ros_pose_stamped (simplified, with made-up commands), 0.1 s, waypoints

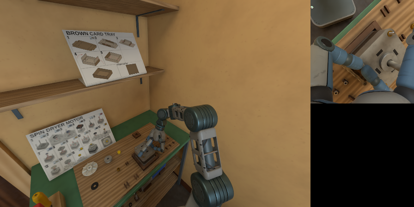R 470 -37 99, -17 37 -91, 91 42 0, 3, tips 0 -11 128, 122 0 140, 0 10 127, -121 0 140. Base. Camera 24 128 729, 80 -33 -50, -38 -93 0
pose: {position: {x: 0.4698, y: -0.0373, z: 0.0988}, orientation: {x: -0.526, y: -0.825, z: -0.111, w: 0.175}}
gripper: {position: 0.0028}
thumb: {thumb_x: 0.0000, thumb_y: -0.0113, thumb_z: 0.1275}
index: {index_x: 0.1224, index_y: 0.0000, index_z: 0.1397}
middle: {middle_x: 0.0000, middle_y: 0.0105, middle_z: 0.1273}
ring: {ring_x: -0.1210, ring_y: 0.0000, ring_z: 0.1403}
base: {forward: 0.0000, left: 0.0000, turn_left: 0.000}

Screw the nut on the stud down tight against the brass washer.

pose: {position: {x: 0.4715, y: -0.0369, z: 0.0990}, orientation: {x: -0.641, y: -0.739, z: -0.136, w: 0.157}}
gripper: {position: 0.0000}
thumb: {thumb_x: 0.0000, thumb_y: -0.0047, thumb_z: 0.1219}
index: {index_x: 0.1169, index_y: 0.0000, index_z: 0.1443}
middle: {middle_x: 0.0000, middle_y: 0.0029, middle_z: 0.1202}
ring: {ring_x: -0.1162, ring_y: 0.0000, ring_z: 0.1446}
base: {forward: 0.0009, left: 0.0001, turn_left: 0.000}
